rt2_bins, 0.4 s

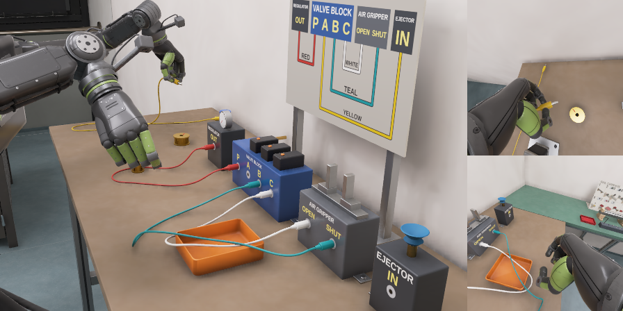R 453 -434 196, 41 8 -91, 19 -98 0, 13, tips 17 27 106, 17 67 108, 7 43 74, -10 40 66, -21 39 60. L 504 287 171, -2 -27 -96, -59 -77 23, 2, tips 17 -34 106, 19 -57 107, 6 -45 63, -10 -43 56, -22 -41 51. Base. Camera 471 -1218 508, 13 92 -36, 99 -14 0

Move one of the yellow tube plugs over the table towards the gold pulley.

0 128 128 128 128 128 128 222 128 128 128 128 128 128 128 128 128 128 128 128 128 128 128 111 43 127 107 144 48 255 128 128 128 128 128 128 128 128 128 128 128 128 128 128 128 128 128 128
